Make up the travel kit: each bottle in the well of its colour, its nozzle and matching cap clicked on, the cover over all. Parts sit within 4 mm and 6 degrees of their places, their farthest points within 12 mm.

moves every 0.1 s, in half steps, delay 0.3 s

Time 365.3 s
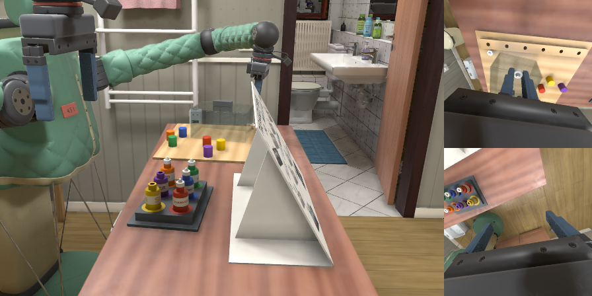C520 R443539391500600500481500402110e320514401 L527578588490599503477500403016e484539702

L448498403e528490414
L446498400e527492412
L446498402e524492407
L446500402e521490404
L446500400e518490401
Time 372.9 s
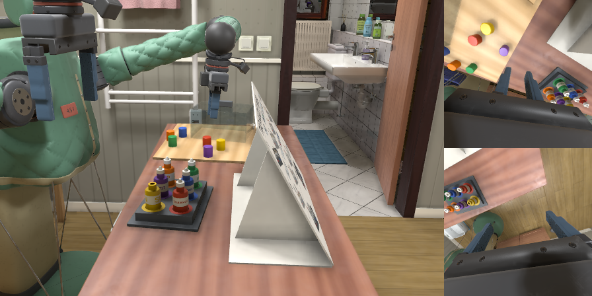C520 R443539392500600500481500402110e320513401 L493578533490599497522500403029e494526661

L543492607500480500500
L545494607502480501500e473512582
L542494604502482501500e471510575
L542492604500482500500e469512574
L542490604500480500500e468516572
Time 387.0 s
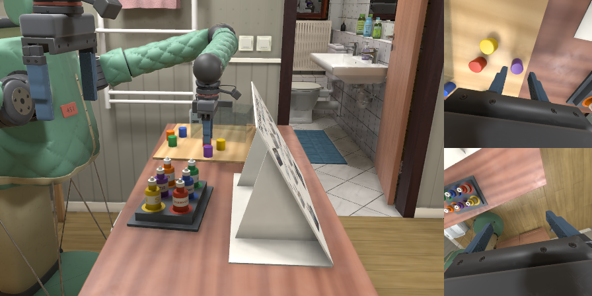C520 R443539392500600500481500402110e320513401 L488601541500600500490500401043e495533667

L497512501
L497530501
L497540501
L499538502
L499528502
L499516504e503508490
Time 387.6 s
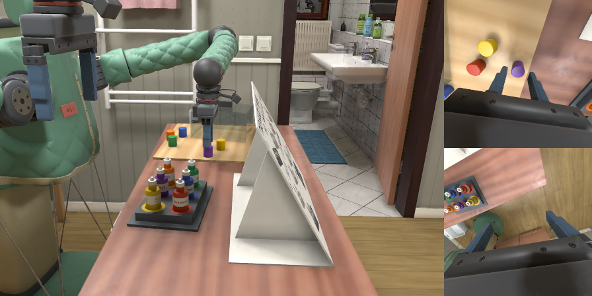C520 R443539392500600500481500402110e320513401 L488605541500600500490500401043e496536667

L499506502
hold
hold
L499496502500500500460
L497496503500500500460
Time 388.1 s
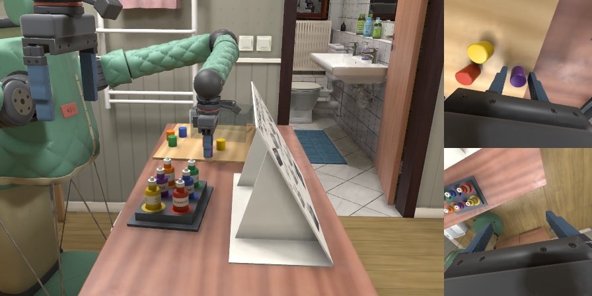C520 R443539392500600500481500402110e320513401 L488612541500600500490500401043e497538666

L497496503498500499460
L499498502498500499472
L499494502
L497480497501500498500
L495464490
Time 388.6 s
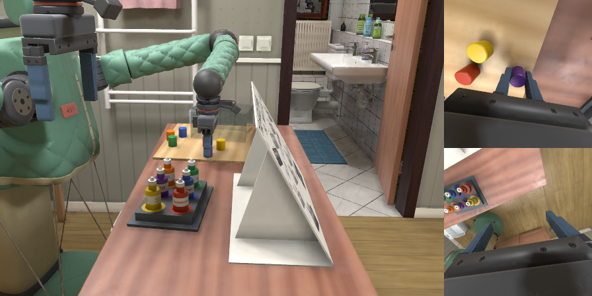C520 R443539392500600500481500402110e320513401 L488612541500600500490500401028e497539666

L487450470499500496500
L479442449500500494500
L472442426499500489500e500460410
L468450412497500489500e498460398
L466456405498500487500e496464391
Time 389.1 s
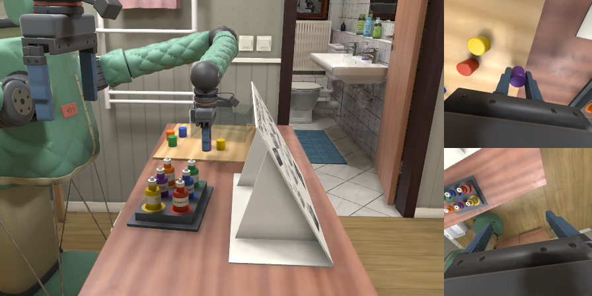C520 R443539392500600500481500402110e320513401 L487604537502600499490500401028e496535663

L465460407498500487500e491470392
L465462402498500487500e487470386
L465464402498500487500e481472384
L465468402498500487500e477474385
L465468402498500487500e472476388
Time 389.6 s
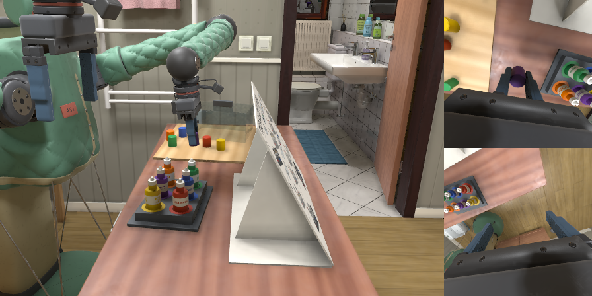C520 R443539391500600500481500402110e320513401 L479594515512599499490500400028e495524639

L465470402496500486500e467480388
L465472402496500486500e465484390
L465478402498502487500e461490388
L466484405498502487500e458494390
L471498421497500489500e463504408
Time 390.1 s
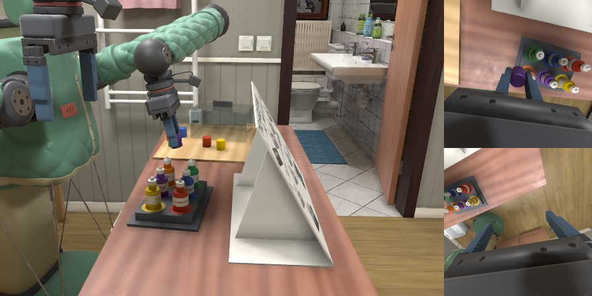C520 R443539391500600500481500402110e320513402 L469585486525597498490500400028e487515611

L479508443497500491500e473512428
L487518468e485518451
L496520488
L498512499
hold
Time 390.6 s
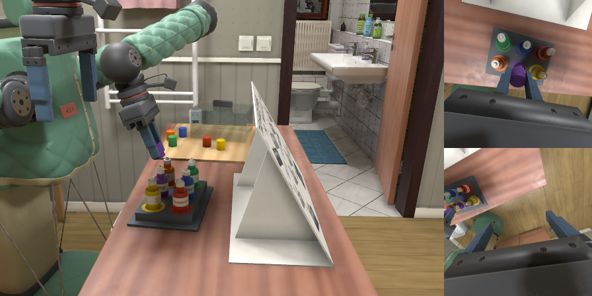C520 R443539391500600500481500402110e320513402 L462585464534594497490500401028e478512588

L497498501
hold
hold
hold
L501504504
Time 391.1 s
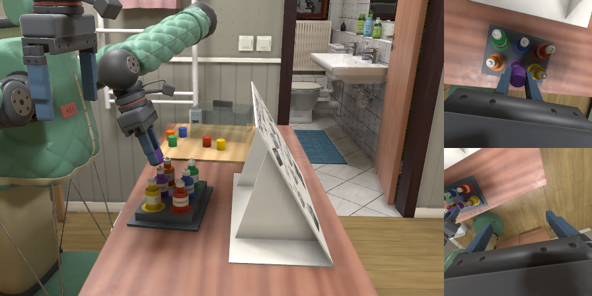C520 R443539392500600500481500402110e320513402 L462587463534594496490500401028e477514586

L501512503
L499514502
L497508501
L502502501
L506498502501500503500
L506498502502500513500
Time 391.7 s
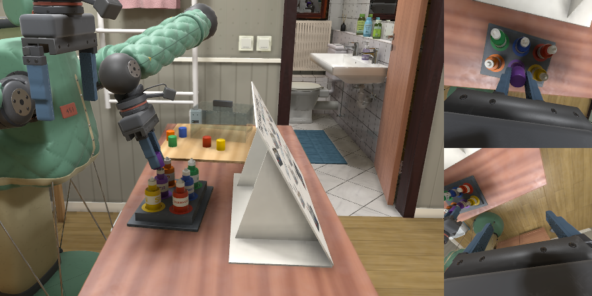C520 R443539392500600500481500402110e320513402 L462590463534594496490500401028e478515585

L503500503503500524500
L501502503503500530500
L501502503502500532500e520552498
L499502502502500532500
L497502503501500530500
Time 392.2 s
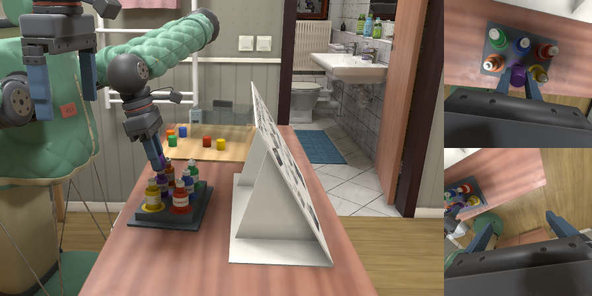C520 R443539392500600500481500402110e320513402 L463591463525597498490500401028e480520586

L497500503501500517500
L499498502500500506500
L497498501
hold
hold
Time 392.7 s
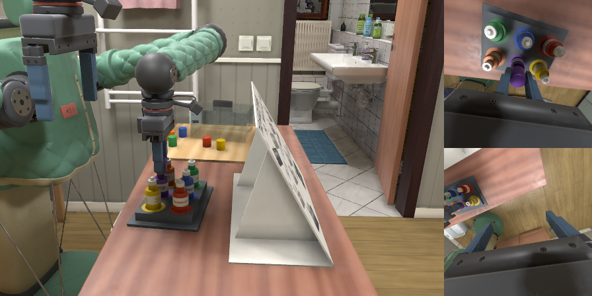C520 R443539391500600500481500402110e320513402 L464592463501600499490499401028e485530588

hold
L499506504
L497516503
L497518501
L497514501
L497512501
